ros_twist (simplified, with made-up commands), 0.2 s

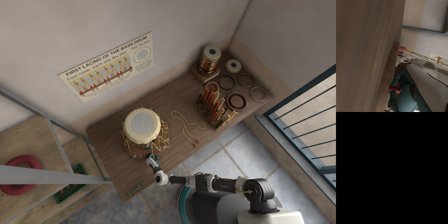R 490 -463 28, -26 -84 -48, 94 -34 8, 1, tips 13 35 105, 18 58 108, 6 45 62, -10 42 56, -22 41 51. Base. Camera 437 -241 1405, -6 -38 -92, -100 7 3

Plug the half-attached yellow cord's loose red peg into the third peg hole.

twist: {linear: {x: 0.009, y: -0.002, z: 0.010}, angular: {x: 0.00, y: 0.00, z: 0.00}}
gripper: {position: 0.007}
thumb: {thumb_x: -0.001, thumb_y: -0.031, thumb_z: 0.008}
index: {index_x: -0.006, index_y: 0.036, index_z: 0.006}
middle: {middle_x: 0.000, middle_y: 0.000, middle_z: 0.000}
ring: {ring_x: 0.000, ring_y: 0.000, ring_z: 0.000}
little: {little_x: 0.000, little_y: 0.000, little_z: 0.000}
cmd_vel: {linear: {x: 0.000, y: 0.000}, angular: {z: 0.00}}
